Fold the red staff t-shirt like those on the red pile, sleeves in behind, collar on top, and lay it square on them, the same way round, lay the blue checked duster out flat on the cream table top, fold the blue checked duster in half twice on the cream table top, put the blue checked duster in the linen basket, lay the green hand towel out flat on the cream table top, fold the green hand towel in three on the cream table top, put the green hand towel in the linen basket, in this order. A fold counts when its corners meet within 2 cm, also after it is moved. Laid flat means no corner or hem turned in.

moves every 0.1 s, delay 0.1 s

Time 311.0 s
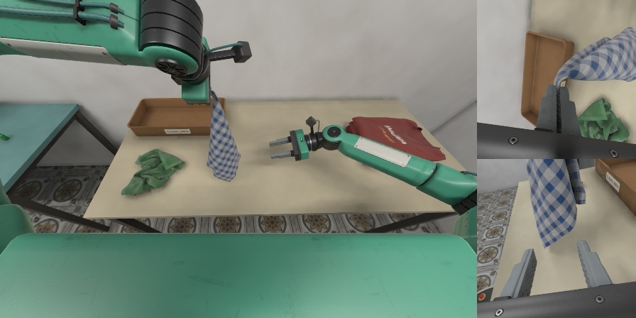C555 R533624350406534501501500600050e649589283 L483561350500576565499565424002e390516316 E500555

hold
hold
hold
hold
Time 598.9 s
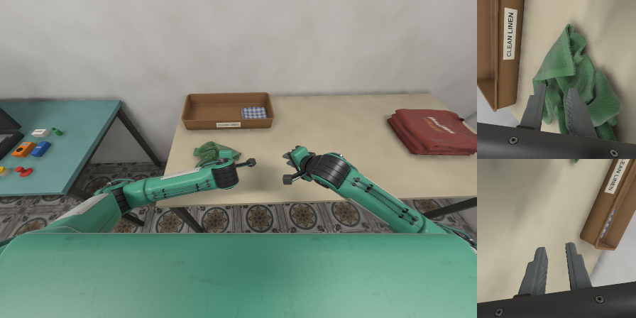C555 R550629344477571567446433552023e639619263 L491643355494566575506575434025e405626301 E500555

L507517506502484501500
L505517506502484500500
L503518506502485500500
L498519508502486501500
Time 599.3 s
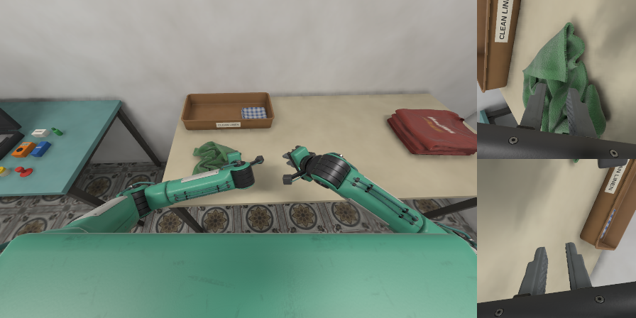C555 R550629344477571567446433552023e639619263 L494651358475565572520576439025e418631300 E500555

L494519509502487501500
L493516508502489501500
L494512505502492500500
L497505502
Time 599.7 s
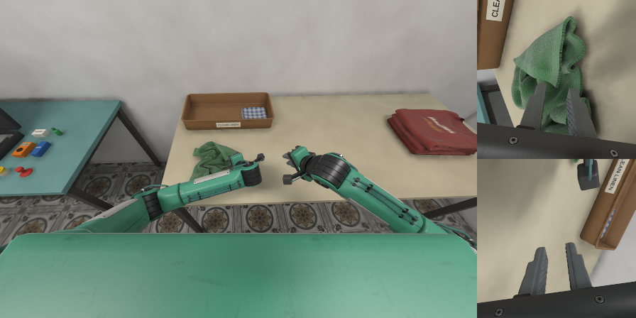C555 R550629344477571567446433552023e639619263 L493659362461562568531578446025e426634299 E500555

L499501500
hold
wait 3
L499499500
hold
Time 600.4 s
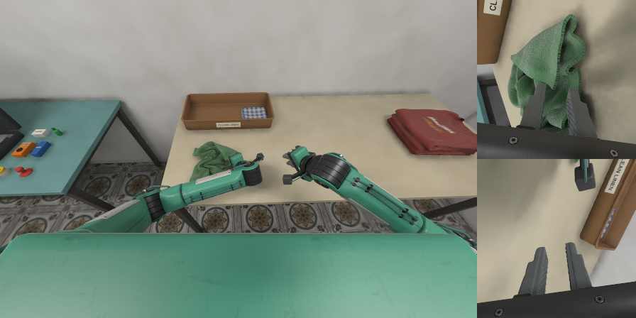C555 R550629344477571567446433552023e639619263 L493661363459562567533579448025e427635298 E500555

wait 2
L498500500
L497502501
L496503502
L495504503
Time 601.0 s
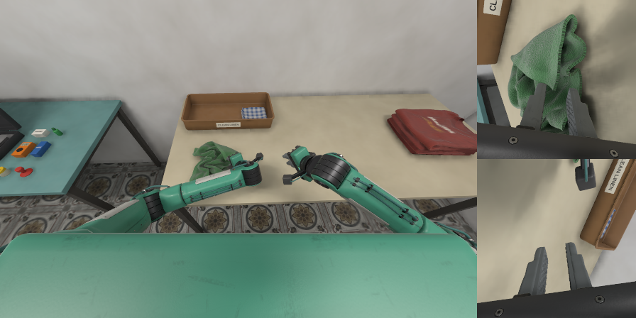C555 R550629344477571567446433552023e639619263 L492661363459562567532579448025e426635298 E500555

L495505503
L495505503
L495503503
L495502504
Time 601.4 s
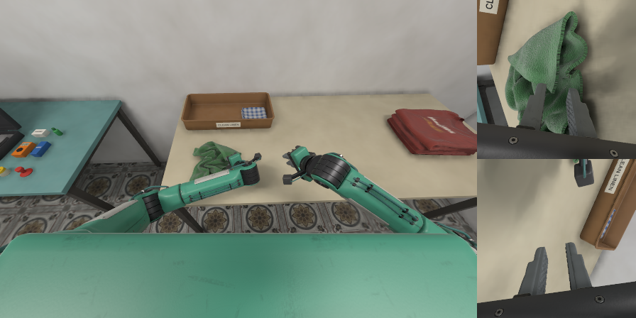C555 R550629344477571567446433552023e639619263 L490664365459562567532579448025e425635298 E500555

L495501505
L495500505
L495500505
L496500505e498496505
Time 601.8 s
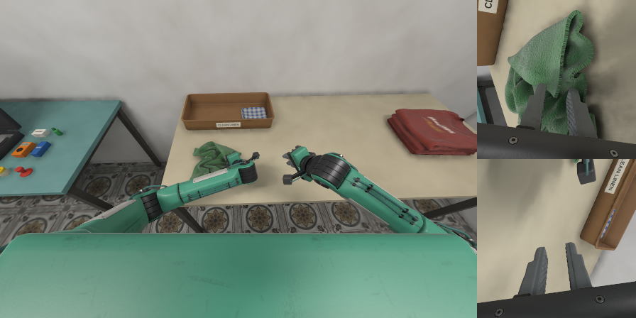C555 R550629344477571567446433552023e639619263 L489665367459562567533579448025e424634298 E500555

L497500504
L497500502
hold
L499499499
